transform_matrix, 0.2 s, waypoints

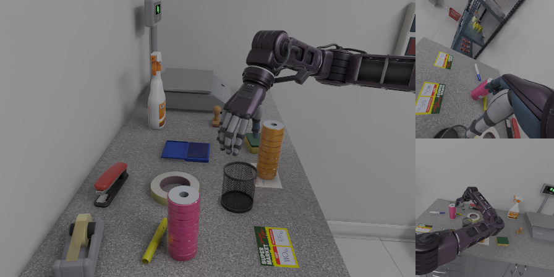R 525 -134 206, -1 0 -100, 54 84 0, 81, tips 13 -8 104, 18 87 105, 3 86 105, -10 87 103, -23 83 88. Camera 594 453 499, 1 -90 -44, -100 -4 5
matrix: -0.844 0.537 -0.007 0.525 0.537 0.844 -0.001 -0.134 0.006 -0.005 -1.000 0.206; gripper: 0.081; thumb: 0.013 -0.008 0.104; index: 0.018 0.087 0.105; middle: 0.003 0.086 0.105; ring: -0.010 0.087 0.103; little: -0.023 0.083 0.088

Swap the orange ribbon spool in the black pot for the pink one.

matrix: -0.843 0.538 0.001 0.567 0.538 0.843 0.002 -0.095 0.001 0.002 -1.000 0.194; thumb: 0.013 -0.007 0.104; index: 0.018 0.086 0.105; ring: -0.010 0.086 0.102; little: -0.023 0.086 0.087
